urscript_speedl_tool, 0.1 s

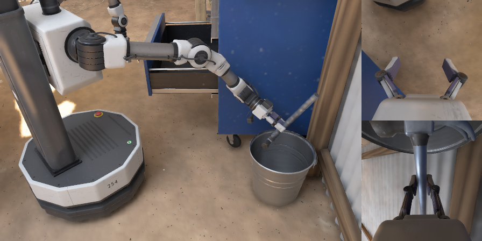R 372 874 1052, 69 45 -56, 59 9 80, 21. L -380 812 1622, -6 97 -23, -76 10 64, 96. Camera 1237, -4 61 79, 100 7 0

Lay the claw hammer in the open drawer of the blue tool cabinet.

speedl(in_tool([0.000, 0.000, 0.000, 0.00, 0.00, 0.00]), a=5) # right
rq_move(255) # right
speedl(in_tool([0.000, 0.000, 0.000, 0.00, 0.00, 0.00]), a=5) # left
rq_move(0) # left
